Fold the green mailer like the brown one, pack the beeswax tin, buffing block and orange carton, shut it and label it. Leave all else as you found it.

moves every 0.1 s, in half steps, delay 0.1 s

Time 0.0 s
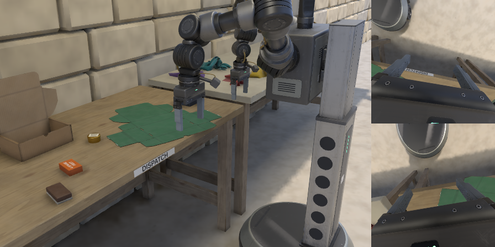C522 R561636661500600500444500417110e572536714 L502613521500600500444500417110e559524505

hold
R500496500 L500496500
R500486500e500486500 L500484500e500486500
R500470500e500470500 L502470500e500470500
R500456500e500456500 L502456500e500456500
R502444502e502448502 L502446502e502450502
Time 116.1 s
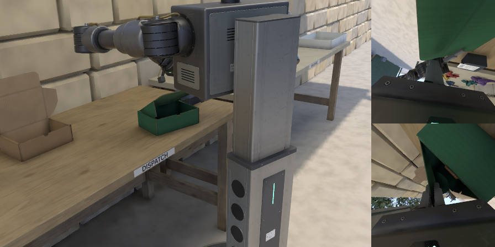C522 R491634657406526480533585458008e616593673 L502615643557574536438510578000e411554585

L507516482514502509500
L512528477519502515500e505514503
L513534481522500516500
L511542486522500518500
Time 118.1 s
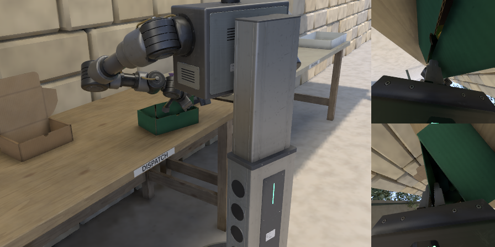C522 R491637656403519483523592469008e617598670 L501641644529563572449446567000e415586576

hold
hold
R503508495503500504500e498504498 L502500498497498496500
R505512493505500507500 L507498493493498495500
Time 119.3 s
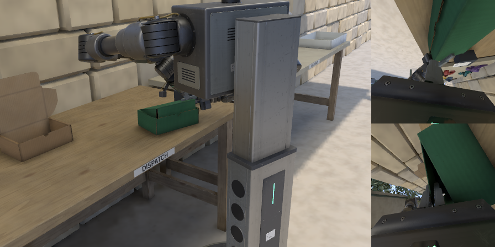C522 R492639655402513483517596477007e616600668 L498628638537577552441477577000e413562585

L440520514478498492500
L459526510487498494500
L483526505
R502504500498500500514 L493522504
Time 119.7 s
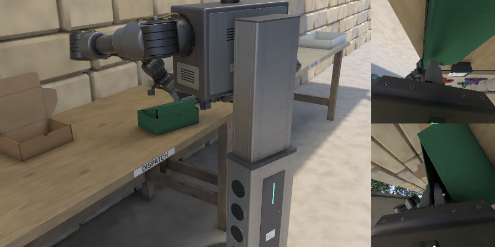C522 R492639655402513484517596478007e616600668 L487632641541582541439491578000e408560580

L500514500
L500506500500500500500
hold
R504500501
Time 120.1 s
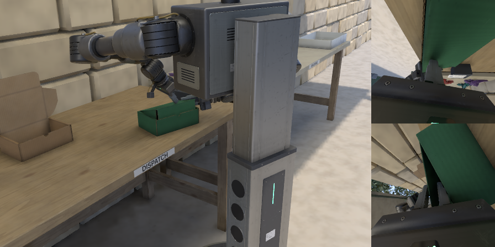C522 R492640655402514483517596477021e616600668 L487634641541582541439491579000e408562579

R517498503
R534496508
R563492512500502500500
R583488520502504500507
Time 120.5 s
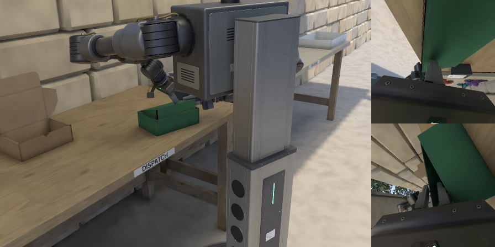C522 R496639656402514484517596477021e619599668 L487634641541581541439491579000e408562579

R586490542504514497500
R574498567507528495500
R552508600514548489500 L502508498
R535516626519564484500e518502486 L504516497
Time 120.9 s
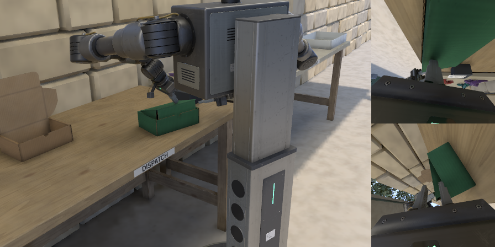C522 R513638666401517498517596478028e633591666 L487634641541582541439491579000e408562579

R528522641521574482500e496520489 L505526495
R527524646519574482500 L505532495
R524524642516562487500 L505534493
R521520626512544489500 L503532495
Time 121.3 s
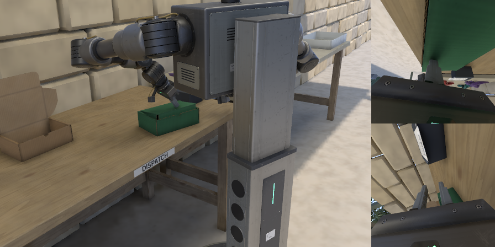C522 R519643698417525550519597483028e632596663 L488640640541581541439491579000e409567579

R515516597507526495500 L502528498
R509510566 L502524498
R502506532 L500518500
L500514500
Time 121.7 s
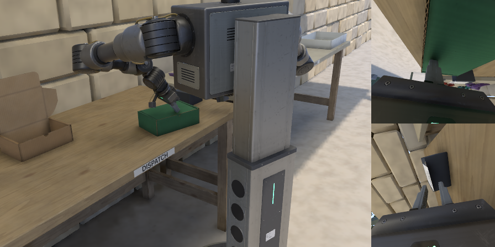C522 R521645712424525560520597484028e629597664 L488645639541582541439491579000e409570578

R498500500 L500512500
hold
R498502502500500498500
hold
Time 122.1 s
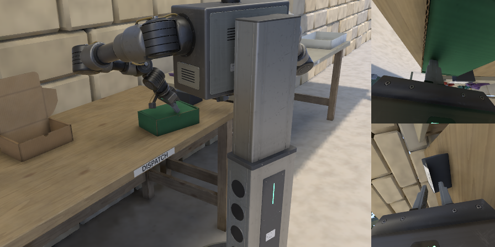C522 R521645712424526560520597484028e629597664 L488645639541581542439491578000e409571577

hold
R493500505 L498500498498504502500e502486508
R484500513 L493490497497512507500
R474500521 L483476497498528513500
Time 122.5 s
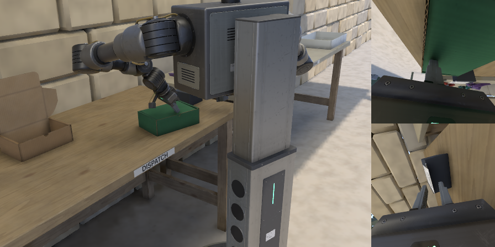C522 R520645713424526559521597484028e628597664 L488645639541582541440490580000e409570578

R470500524 L475466495500546520500
R471498520 L462470491500564531500
R481498516500500500472 L455478490499578537500
R490500510 L451484491499584539500e532412547
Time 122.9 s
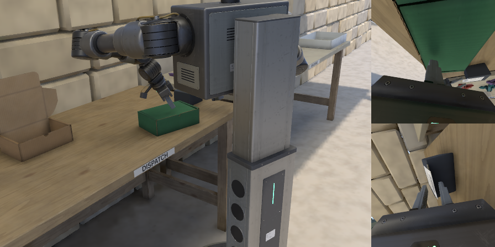C522 R515645717424526559521597484028e624599666 L482639638539588526473483595000e409559582

L449484492499586539500e539414545
L445484490498586541500
L445484490498584541500
L448486494499580537500
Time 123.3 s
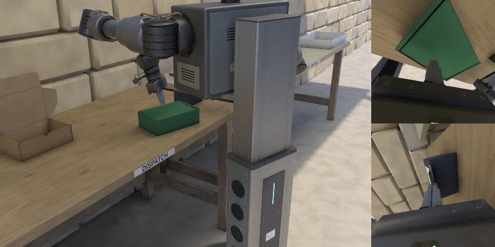C522 R514644718424525560520597484000e622599667 L470636635519598505543487589000e419539593

L453486497498574533500
L463488499499556527500
L475492499500538518500
L485496499500520510500
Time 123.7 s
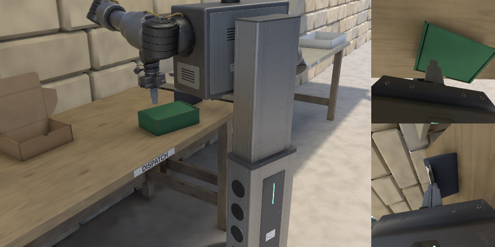C522 R514645718424525560520597485000e622599666 L463633635503600500575498566000e425531597

hold
hold
hold
R505498495
R508488490498498498500
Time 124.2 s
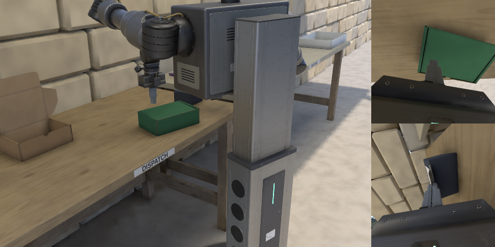C522 R514645718424525560520597485000e622599667 L462633635500600500579500561000e427530598

R510464480500494498500
R504440469500486498500e532454516
R488428447500470498500e533440522
R471430426499454496500e529434525 L500500500
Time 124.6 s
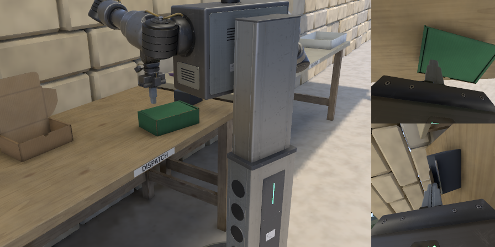C522 R515638715421526556521597485000e627594668 L462633635500600500579500561000e427530598

R454448401499436496500e513444524
R444470381499422494500e493456528
R441486365499414494500e468470533
R442496361501410494500
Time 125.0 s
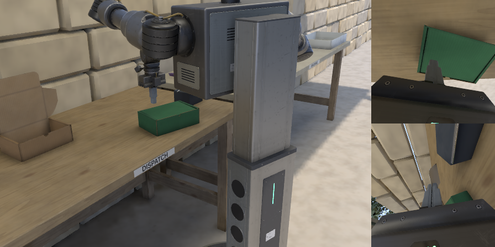C522 R507628696407529521528596495000e629583673 L462633635500600500579500562000e427530598

R442498359499408494500
R444500362499412494500
R441502377499428494500
R441508395499446496500
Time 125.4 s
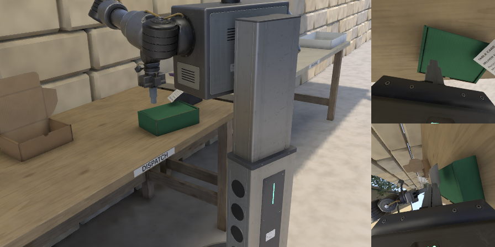C522 R496627669412532465529595513000e615581680 L462633635500600500579500562000e427530598

R446510423499468496500
R460510453502486498500
R479506478
R493502493500498500500
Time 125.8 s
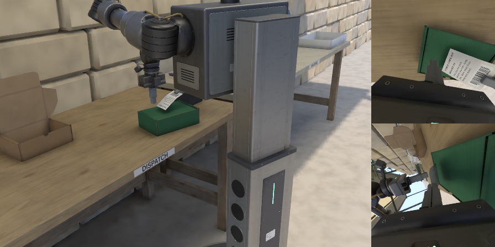C522 R485629653425534443527594520000e598583684 L462633635500600500579500562000e427530598

hold
hold
hold
R500512500
